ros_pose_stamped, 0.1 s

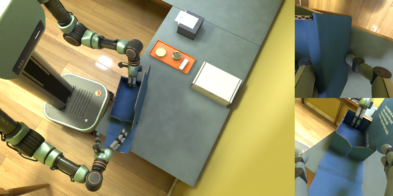R 496 -190 103, -12 89 -44, 86 31 41, 126, tips 0 -77 144, 12 76 145, -12 78 144. L 496 116 25, 8 -38 -92, -6 92 -39, 4, tips 0 11 143, 12 -10 145, -12 -10 145. Base. Camera 713 -256 1198, -10 26 -96, 94 34 -1
right_pose: {position: {x: 0.4962, y: -0.1900, z: 0.1030}, orientation: {x: -0.394, y: -0.751, z: -0.433, w: 0.305}}
right_gripper: {position: 0.1261}
right_thumb: {thumb_x: 0.0000, thumb_y: -0.0770, thumb_z: 0.1445}
right_index: {index_x: 0.0115, index_y: 0.0764, index_z: 0.1452}
right_middle: {middle_x: -0.0115, middle_y: 0.0781, middle_z: 0.1443}
left_pose: {position: {x: 0.4957, y: 0.1157, z: 0.0253}, orientation: {x: -0.039, y: 0.979, z: -0.196, w: 0.035}}
left_gripper: {position: 0.0043}
left_thumb: {thumb_x: 0.0000, thumb_y: 0.0110, thumb_z: 0.1428}
left_index: {index_x: 0.0115, index_y: -0.0104, index_z: 0.1452}
left_middle: {middle_x: -0.0115, middle_y: -0.0104, middle_z: 0.1453}
base: {forward: 0.0000, left: 0.0000, turn_left: 0.000}

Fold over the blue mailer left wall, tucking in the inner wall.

right_pose: {position: {x: 0.4882, y: -0.1862, z: 0.1283}, orientation: {x: -0.252, y: -0.799, z: -0.492, w: 0.237}}
right_gripper: {position: 0.1181}
right_thumb: {thumb_x: 0.0000, thumb_y: -0.0688, thumb_z: 0.1456}
right_index: {index_x: 0.0115, index_y: 0.0644, index_z: 0.1462}
right_middle: {middle_x: -0.0115, middle_y: 0.0661, middle_z: 0.1463}
left_pose: {position: {x: 0.4992, y: 0.1108, z: 0.0254}, orientation: {x: -0.039, y: 0.979, z: -0.198, w: 0.035}}
left_gripper: {position: 0.0000}
left_thumb: {thumb_x: 0.0000, thumb_y: -0.0069, thumb_z: 0.1337}
left_index: {index_x: 0.0115, index_y: 0.0038, index_z: 0.1386}
left_middle: {middle_x: -0.0115, middle_y: 0.0054, middle_z: 0.1382}
base: {forward: 0.0000, left: -0.0001, turn_left: 0.000}
